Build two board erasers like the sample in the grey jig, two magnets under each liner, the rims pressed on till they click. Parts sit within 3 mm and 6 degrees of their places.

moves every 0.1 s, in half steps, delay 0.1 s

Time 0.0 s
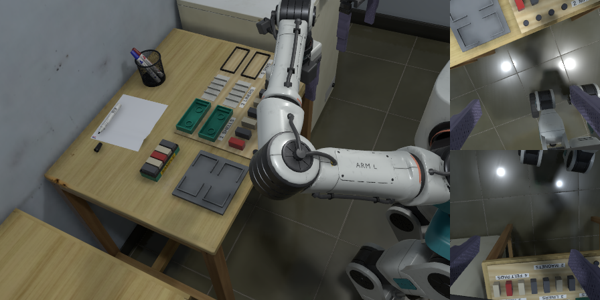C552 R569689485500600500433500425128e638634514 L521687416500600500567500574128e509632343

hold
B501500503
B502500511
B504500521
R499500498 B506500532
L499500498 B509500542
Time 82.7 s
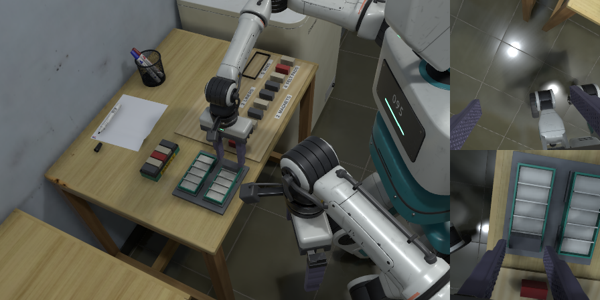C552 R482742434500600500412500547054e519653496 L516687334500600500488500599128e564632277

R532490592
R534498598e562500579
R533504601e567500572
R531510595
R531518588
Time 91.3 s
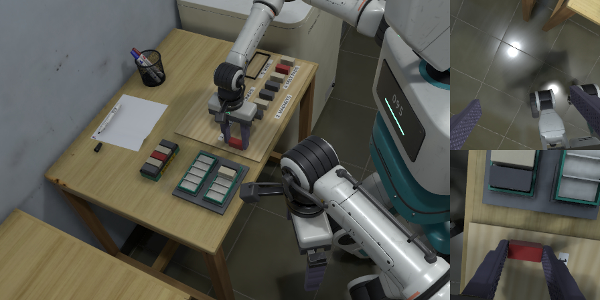C552 R484754453500600500412500547046e527657508 L516687334500600500488500599128e563632277

R500496497
R496468485
R491440469
R485438445
R479452428
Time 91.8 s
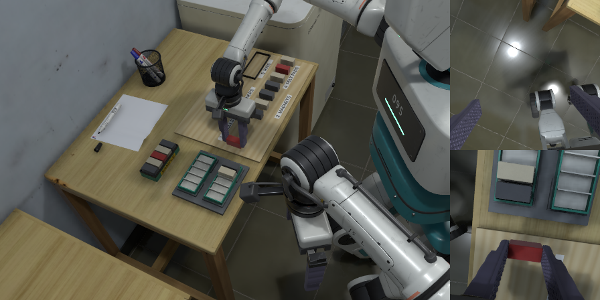C552 R483745448499600500412500547046e526655507 L516687334500600500488500599128e563632277

R475470416
R474484411e458488424
R476496414
R480504422
R484514444
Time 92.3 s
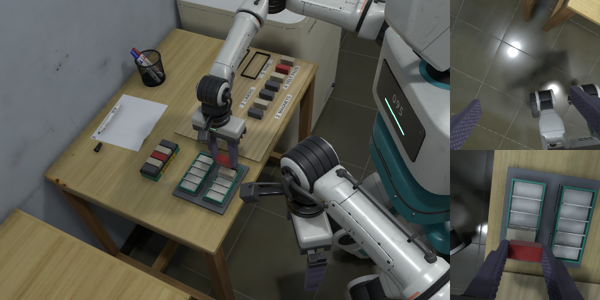C552 R476740423500600500412500547046e514652484 L516687334500600500488500599128e563632277

R488518466
R495514484
hold
R500500500
hold
R500502500
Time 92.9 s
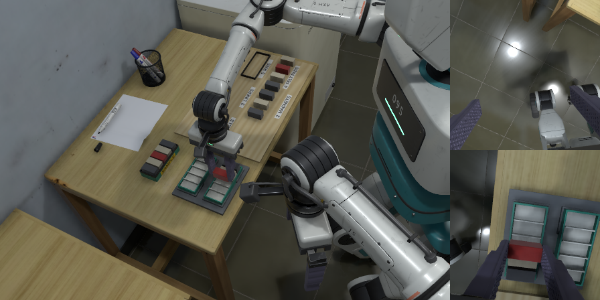C552 R474742418500600500412500547046e512654480 L516687334500600500488500599128e563632277

R500516500
R501530502
R500528500
R500518500
R500514500
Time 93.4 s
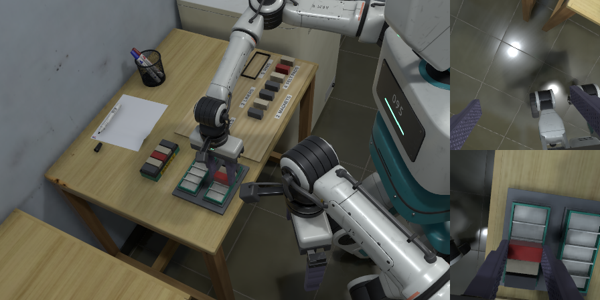C552 R474748418500600500412500547046e511657479 L516687334500600500488500599128e564632277

R500512500
R500508500
hold
hold
R500502500500500500508
hold
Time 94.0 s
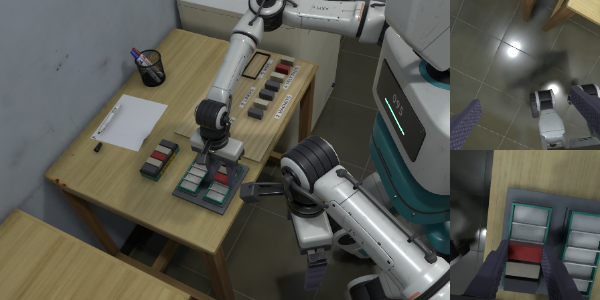C552 R474749418500600500412500547046e511657479 L516687334500600500488500599128e564632277

hold
hold
R500488500
R500468500
R506460518
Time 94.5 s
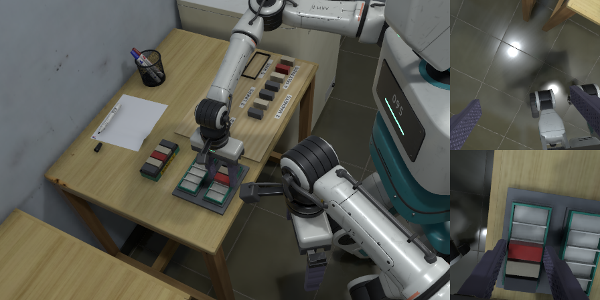C552 R474746418499600500412500547054e512656479 L516687334500600500488500599128e564632277

R521466550
R531476575499500498505
R536486588e541482582
R538492594
R540494596
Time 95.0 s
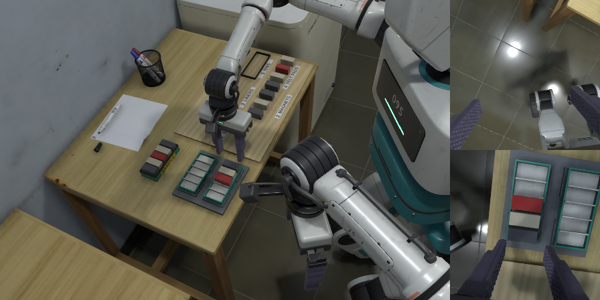C552 R483740438499600499412500547059e522651500 L516687334500600500488500599128e564632277

R540498596
R540502596
R538502594
R540504596
R540508596
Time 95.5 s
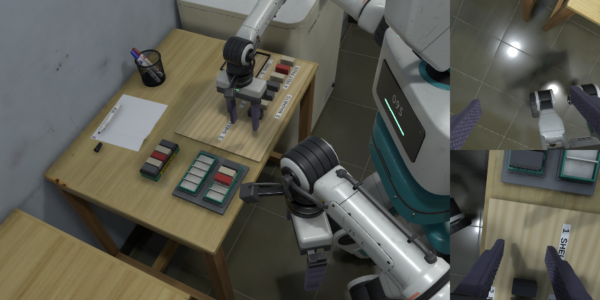C552 R494740465500600499412500547059e542655521 L516687334500600500488500599128e564632277

R538510594
R537514590
R535518584
R529522569
R519526546
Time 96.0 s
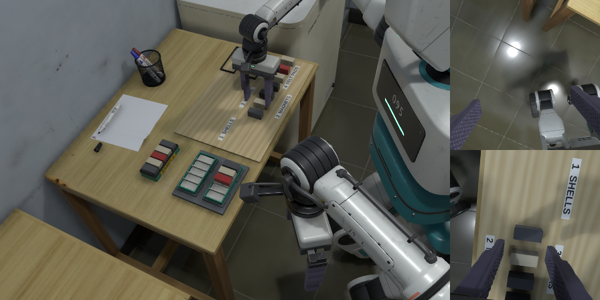C552 R504745488500600499412500547059e564662532 L516687334500600500488500599128e564632277

R510520525
hold
hold
hold
R500520500
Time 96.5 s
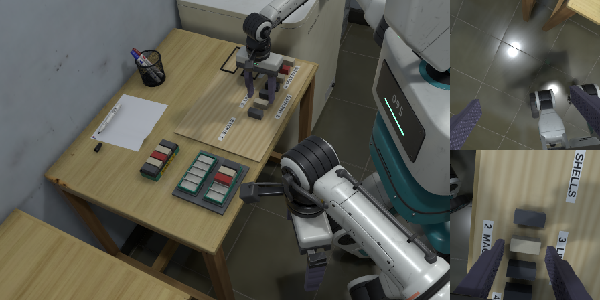C552 R505747492500600499412500547059e566663533 L516687334500600500488500599128e564632277

R500536500503500500500
R500530500
R500518500
hold
hold
